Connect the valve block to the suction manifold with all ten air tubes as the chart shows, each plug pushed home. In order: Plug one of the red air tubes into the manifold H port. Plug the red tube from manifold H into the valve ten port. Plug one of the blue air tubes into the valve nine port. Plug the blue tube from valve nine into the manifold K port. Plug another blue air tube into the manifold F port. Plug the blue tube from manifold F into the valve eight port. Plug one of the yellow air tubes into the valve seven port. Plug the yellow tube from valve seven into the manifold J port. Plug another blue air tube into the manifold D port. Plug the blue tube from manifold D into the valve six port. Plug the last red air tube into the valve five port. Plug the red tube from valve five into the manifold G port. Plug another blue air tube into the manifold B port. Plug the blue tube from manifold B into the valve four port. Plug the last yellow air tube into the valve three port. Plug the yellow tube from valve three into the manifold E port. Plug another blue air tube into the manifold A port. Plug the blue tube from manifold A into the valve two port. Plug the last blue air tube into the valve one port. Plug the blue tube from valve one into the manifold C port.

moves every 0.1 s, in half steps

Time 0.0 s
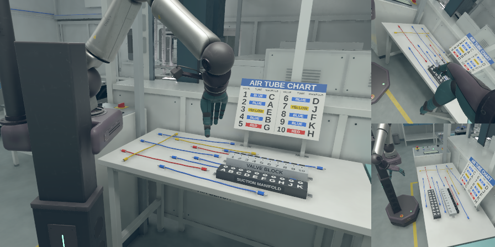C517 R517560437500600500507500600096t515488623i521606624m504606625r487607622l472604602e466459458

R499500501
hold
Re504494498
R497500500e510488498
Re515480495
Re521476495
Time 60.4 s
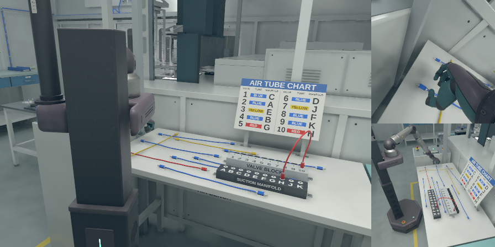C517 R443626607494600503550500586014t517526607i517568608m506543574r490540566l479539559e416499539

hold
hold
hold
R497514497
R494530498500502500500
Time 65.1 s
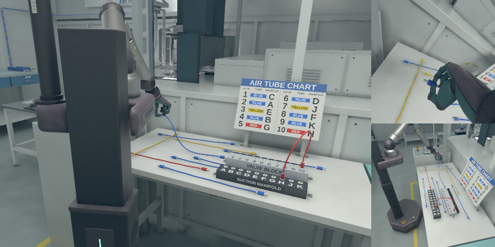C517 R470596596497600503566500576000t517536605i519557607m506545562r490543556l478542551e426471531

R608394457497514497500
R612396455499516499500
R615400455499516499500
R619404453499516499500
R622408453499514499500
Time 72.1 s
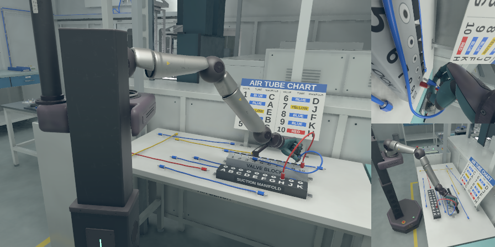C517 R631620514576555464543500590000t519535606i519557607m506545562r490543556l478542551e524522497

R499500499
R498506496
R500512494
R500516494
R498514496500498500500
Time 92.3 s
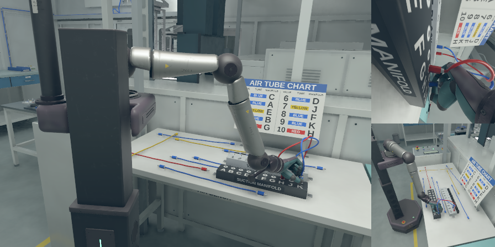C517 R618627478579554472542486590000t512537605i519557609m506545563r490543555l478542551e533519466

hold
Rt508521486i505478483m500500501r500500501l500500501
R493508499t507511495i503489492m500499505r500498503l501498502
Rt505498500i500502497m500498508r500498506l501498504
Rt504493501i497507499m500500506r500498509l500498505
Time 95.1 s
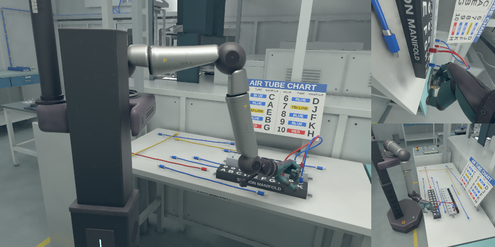C517 R606622460579553471541487590013t517527607i517567608m506543575r490540566l479539560e533510457

hold
R499492501500502503500
R496478504502506504500
R494448510505512510500
R490416515507518517500
R488386519510524525500
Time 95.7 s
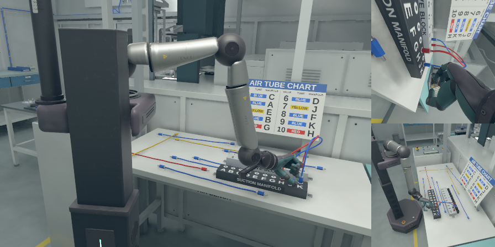C517 R605615462575558468547488587013t517527607i517567608m506543575r490540566l479539560e532501459

R486370522512528529500e454344518
R482366527513526530500e443346513
R475370531515522529500e434358503
R470380534517514526500e431376490
R467392535518508524500
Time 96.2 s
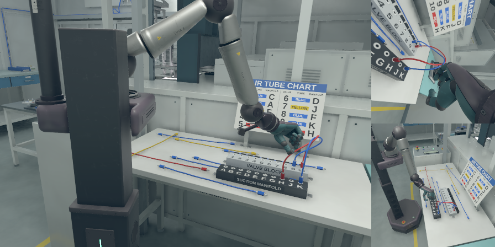C517 R600588468555575463563491577013t517527607i517567608m506543575r490540566l479539560e521469461

R471412530517504520500
R477436523514502515500
R485462514509500508500
R491482508
hold
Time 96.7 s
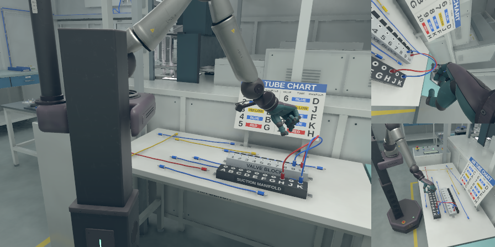C517 R596576472547583470566491575013t517527607i517567608m506543575r490540566l479539560e512458456

R499496501
R500498500500500500500
hold
R497498500
B504499500
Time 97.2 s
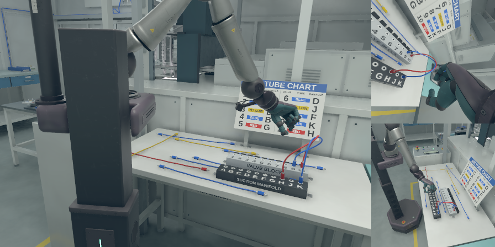C517 R596576472546583470566490575013t517527607i517567608m506543575r490540566l479539560e512458456

B516494500
B531489500
B540486500
B538487500
B526491500
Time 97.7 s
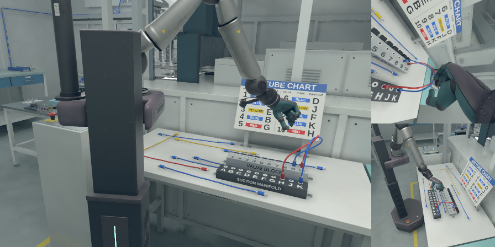C517 R603576489546583470565491575013t517527607i517567608m506543575r490540566l479539560e518457470

hold
hold
R495496490
hold
hold
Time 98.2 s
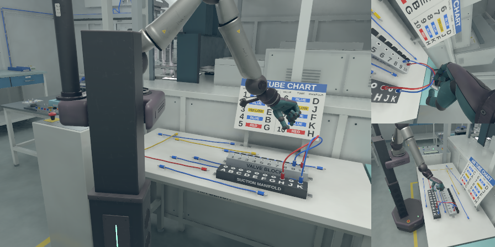C517 R603575488546583470566490575013t517527607i517567608m506543575r490540566l479539560e519457472

hold
hold
hold
hold
R496502504
R491508516501498501500
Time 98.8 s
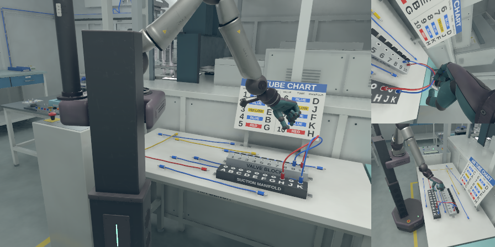C517 R603576489546583470566490575013t517527607i517567608m506543575r490540566l479539560e519457473

R482522535504496504500e508510521
R470536559510496506500e514516536
R455552581513494509500e518524556
R438564600515492513500e518530570
R423574614515490516500e516536584
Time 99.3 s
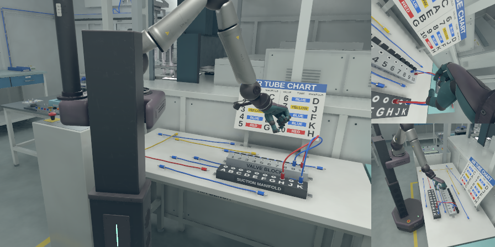C517 R597584502543588478563489577013t517527607i517567608m506543575r490540566l479539560e522461481

R404582623518488519500e512542598
R390588627518486522500e505548612
R373590625518486524500e496552622
R361590618516484527500e487554627
R352586607515484529500e474556629
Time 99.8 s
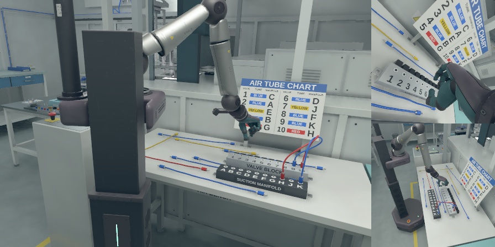C517 R572603530529595493557488581013t517527607i517567608m506543575r490540566l479539560e523471505

R347580592513484530500e461558628
R347572576512486529500e449558624
R351564560507488528500e442556614
R362554544506488527500e438552603
R376546532503488524500e436548590
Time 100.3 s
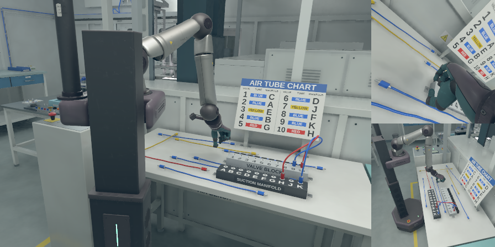C517 R540619547508600502551494586013t517527607i517567608m506543575r490540566l479539560e512483531

R392538519503490521500e438544576
R412530513500492518500e443538562
R431522506500494516500e453528547
R452512503e464520532
R472508499500498506500e483512517
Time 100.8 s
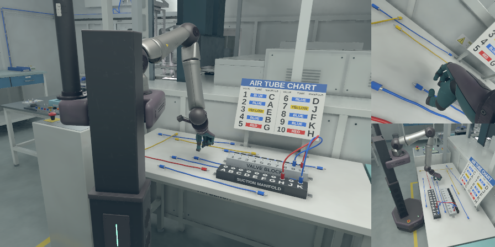C517 R522625550495600503546499589013t517527607i517567608m506543575r490540566l479539560e501491544

Re491506508
hold
R499500499
hold
hold
R496512499501500501500
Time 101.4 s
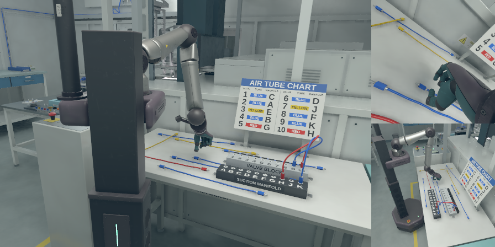C517 R519626550494600503546500589013t517527607i517567608m506543575r490540566l479539560e500492545

R494528500500500503500
R492548503502502504500
R490560505502502504500
R493558502
R496546499501500501500
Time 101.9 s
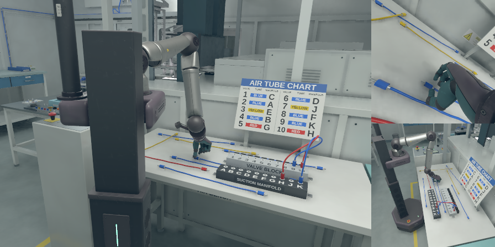C517 R518636551491600504546501589013t517527607i517567608m506543575r490540566l479539560e502501546

R499530499
R499518499
hold
hold
hold
Rt500505500i500495500
